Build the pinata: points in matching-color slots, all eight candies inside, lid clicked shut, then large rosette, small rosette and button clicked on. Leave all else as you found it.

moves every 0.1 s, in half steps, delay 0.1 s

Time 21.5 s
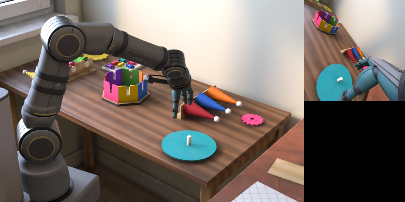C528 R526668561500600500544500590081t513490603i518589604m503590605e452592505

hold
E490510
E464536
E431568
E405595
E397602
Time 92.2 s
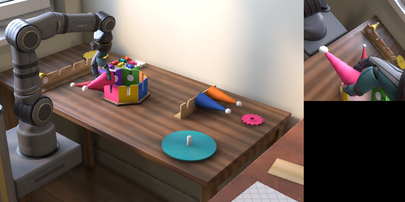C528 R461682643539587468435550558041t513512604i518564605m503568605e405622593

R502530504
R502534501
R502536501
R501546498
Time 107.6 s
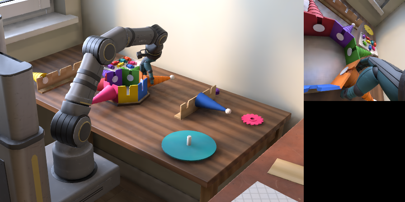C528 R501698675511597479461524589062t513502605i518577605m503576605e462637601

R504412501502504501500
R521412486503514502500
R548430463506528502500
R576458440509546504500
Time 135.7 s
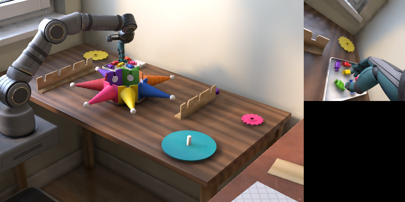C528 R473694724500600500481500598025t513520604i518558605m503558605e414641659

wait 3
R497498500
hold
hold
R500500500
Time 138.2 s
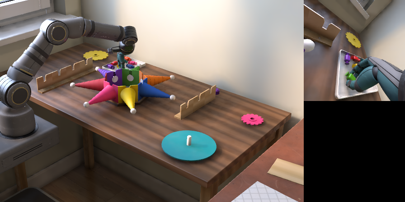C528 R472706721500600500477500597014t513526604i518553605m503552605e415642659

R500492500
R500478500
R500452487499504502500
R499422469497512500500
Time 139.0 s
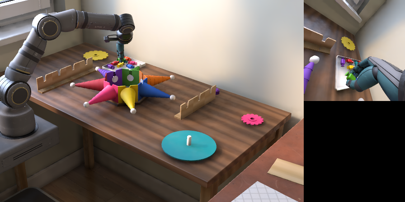C528 R472691714500600499486501599014t513526604i518552605m503552605e410636653

R490468344497520500500
R491486337496518502500
R491500337496516502500
R490508342496518502500
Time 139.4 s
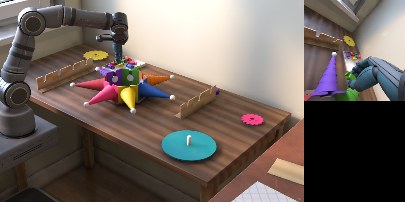C528 R470683687500600497499503600014t513526604i518552605m503552605e400627642

R492526366496520502500
R493550400494526501500
R498578440493528502500
R499600472494526501500
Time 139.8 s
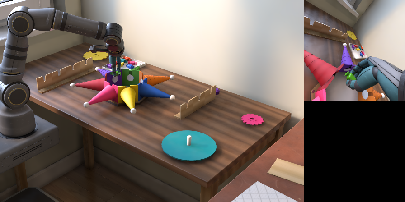C528 R469686668499600496510504599014t513526604i518552605m503552605e394624634

R500602490496518502500
R500584497497510500500
R500556500t500505499i500497500m500498500
Rt500501500i500499500m500499500
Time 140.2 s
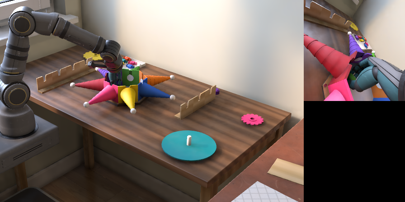C528 R469703664498600494522507597014t513526604i518552605m503552605e395624634

Rt500499500i500501500m500501500
R502500501t500498500i500502500m500502500
Rt500498500i500503500m500503500
Rt500497500i500503500m500503500
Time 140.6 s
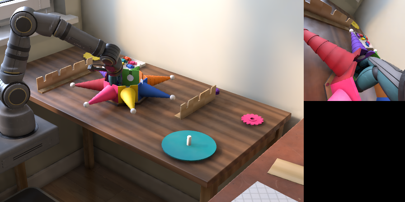C528 R469705664498600493522507597018t513524604i518554605m503554605e396625635

Rm500504500
Rt500498500i500502500
R500496500
R500484500
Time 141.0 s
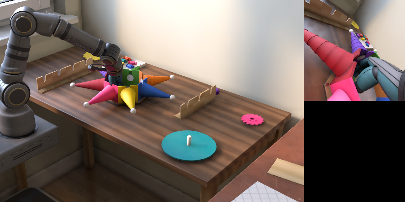C528 R469705664498600493522507597024t513521604i518557605m503558605e396625635

R501464506500502500500
R505430519501508498500
R510400540503514500500
R515382569504520498500
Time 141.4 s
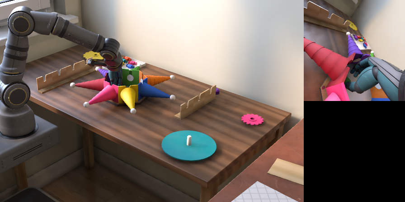C528 R469699665498600493524507597024t513521604i518558605m503558605e394624634

R520382596503524500500
R526404625504526498500
R530432646504524498500
R533462661504522498500e540520570
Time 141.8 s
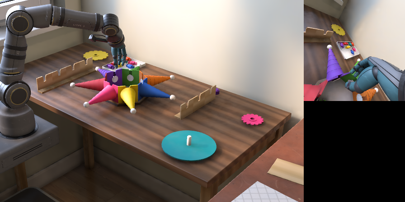C528 R472681681498600495536505593024t513521604i518558605m503558605e392624634

R536486668504520498500
R536510668504520498500
R535530665505522496500
R532556650505524496500
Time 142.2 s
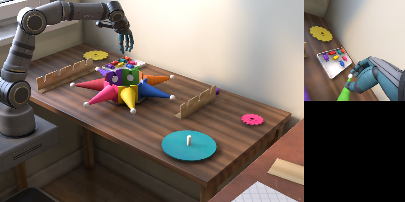C528 R478678708498600497547504588024t513521604i518558605m503558605e399628646

R528576632505526496500
R521580599505524496500
R516568568505520496500
R511546536502514497500
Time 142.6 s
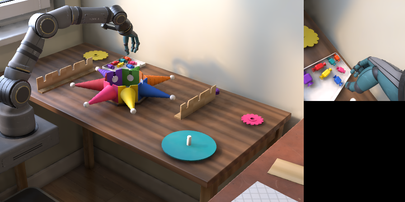C528 R482688727499600499557502582025t513521604i518558605m503558605e405637660

R507526518
R504512505501504498500
hold
hold
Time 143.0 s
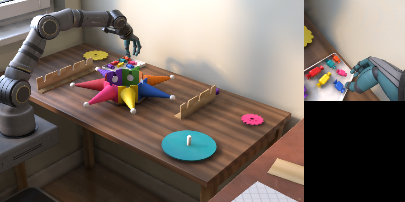C528 R483694732500600500563500578025t513521604i518558605m503558605e406640664

hold
R498510496
R493524492
R488544489
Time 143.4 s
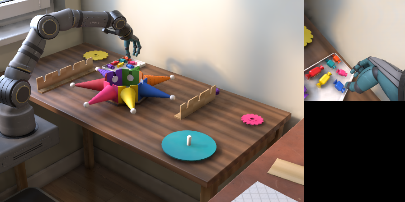C528 R483694732500600500563500578025t513521604i518558605m503558605e406639664

R485558486
R488558489499502502500
R494548491t500503500i500497500m500497500
R500530497t500506500i500495500m500494500
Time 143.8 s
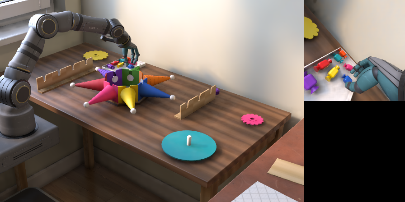C528 R481702730500600500563500578025t513521604i518558605m503558605e405638663

R501516498500500500500
Rt500505500i500495500m500494500
Rt500499500i500495500m500499500
Rt500504499i499498499m500498499
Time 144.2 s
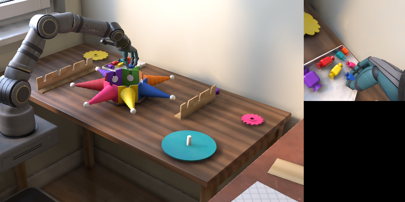C528 R481706730500600500563500577016t513525605i518553606m503553606e405639663

Rt501509497i499496498m501498498
Rt501513496i499495498m501497498
hold
Ri500494498m500496499
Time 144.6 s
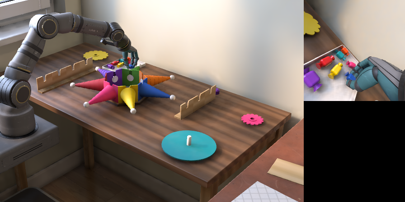C528 R481706730500600500563500578014t513526604i517552605m504553605e405639663

Rt500510497i500493498
R500492500
R501478498
R500450487500498500500
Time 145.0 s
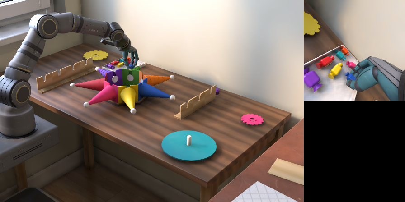C528 R481705730500600500563500577014t513526604i518552605m503553605e405639663

R499418464499496502500
R499400432498492503500
R499398396496490502500
R498416368496490502500
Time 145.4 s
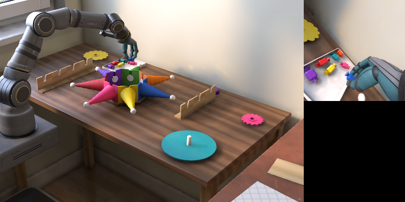C528 R481695725500600499562501579014t513526604i518552605m503553605e404635659

R497440349496490502500
R496466336498492503500
R497484329498494503500
R496498326498494503500
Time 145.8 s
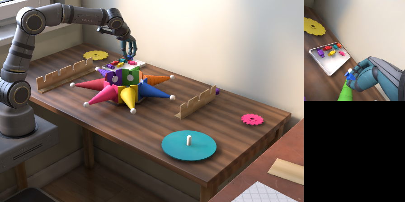C528 R480683699499600498557502582014t513526604i518552605m503553605e399628646

R495508328498494503500
R498526335495492504500
R496548346495490504500
R497576372495488504500
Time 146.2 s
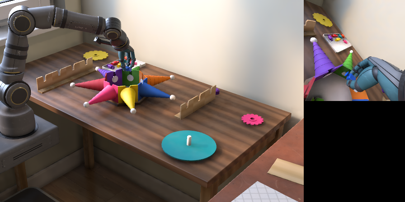C528 R479685672498600497554504584014t513526604i518552605m503553605e393624635

R499600406495490504500
R499602442
R500586470
R500556487t501505499i500497499m500498499
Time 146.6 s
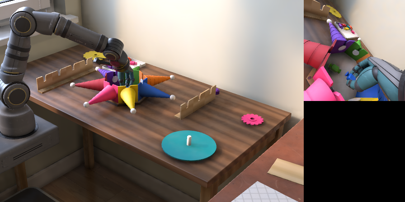C528 R479698657497600494549506587014t513526604i518552605m503553605e396625634

R500530497t501500500i500499500m500499500
R502510501t500499500i500501500m500501500
Rt500499500i500502500m500502500
R502498501500498500500t500498500i500503500m500503500
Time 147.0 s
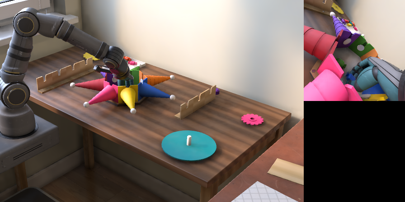C528 R479705656497600494549507587016t513525604i518553605m503553606e399625635

R500498500t500498500i500503500m500503500
Rt500497500i500503500m500504500
R500500500t500497500i500503500
R500498500t500498500i500501500
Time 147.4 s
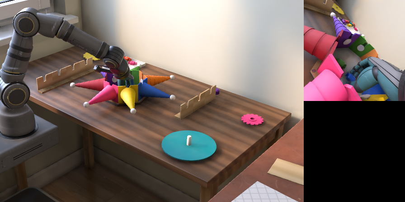C528 R479705656497600494548507587022t513523604i518557605m503557606e399625635

R502486501
R501468506
R501440521500498497500
R503414545499494494500
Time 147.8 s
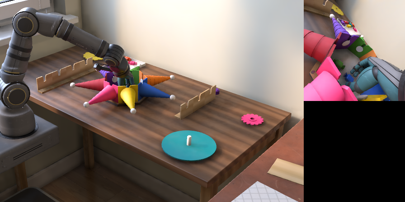C528 R479703656497600494548507587025t513521604i518558605m503559606e398625635

R503404578499492492500
R506406608500490490500
R507428633500490490500
R509450650500492490500
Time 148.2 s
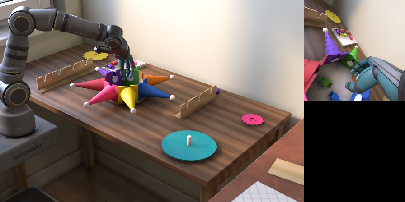C528 R480688668502600493545505589025t513521604i518558605m503559606e394624634

R509474660500494493500e522516557
R509488663500494493500
R508498664
R509502663502494494500
